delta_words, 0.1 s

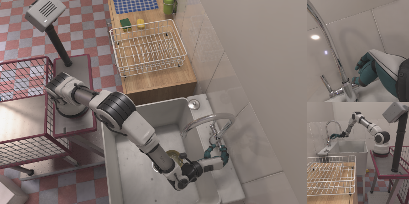R 299 910 257, 46 42 78, 87 -38 -31, 20, tips 15 28 124, 21 66 125, 4 58 122, -13 67 122. Camera 1327, 1 88 47, 100 -1 0

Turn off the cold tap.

R right 4 up 1 away 5 ccw 1 open 9t500500500i500500500m500518505r500500500
